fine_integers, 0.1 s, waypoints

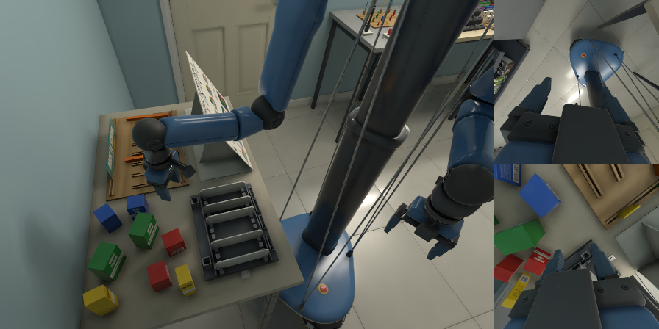R 423 -361 114, -5 -3 -100, -89 -44 6, 55. L 151 223 153, 0 0 -100, 0 -100 0, 94. Base. Camera 645 98 762, -51 -41 -76, -65 76 3
42343,-36105,11442,26226,-16237,-453,5488,15054,22278,15314,-31409,40,4,9400,0,0,0

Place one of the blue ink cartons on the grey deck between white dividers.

52269,-42213,11624,22120,-20378,785,5488,15062,22236,15315,-31395,42,-90,9400,34,-17,4
